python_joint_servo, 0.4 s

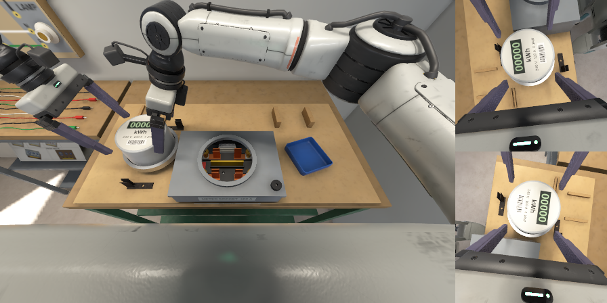R joints 93 -5 -88 74 97 -73 -12, 434 184 133, 0 34 -94, 100 0 0, 128. L joints 99 74 -95 101 111 -84 -63, 432 329 132, 0 -34 -94, -100 -1 0, 128. Torso joints 340. Base. Head 0 57. Camera 139 0 475, 54 0 -84, 0 -100 0
right.servo_j([1.626, -0.086, -1.535, 1.287, 1.686, -1.271, -0.202])
right.gripper.move(0.128)
left.servo_j([1.722, 1.288, -1.655, 1.755, 1.930, -1.465, -1.107])
left.gripper.move(0.128)
torso.move(0.340)
base.move(0.000, 0.000, 0.000)
head.move(-0.001, 1.002)

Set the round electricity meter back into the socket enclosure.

right.servo_j([1.573, -0.131, -1.602, 1.240, 1.656, -1.197, -0.212])
left.servo_j([1.647, 1.271, -1.695, 1.773, 1.899, -1.353, -1.117])
torso.move(0.338)
head.move(-0.002, 1.000)
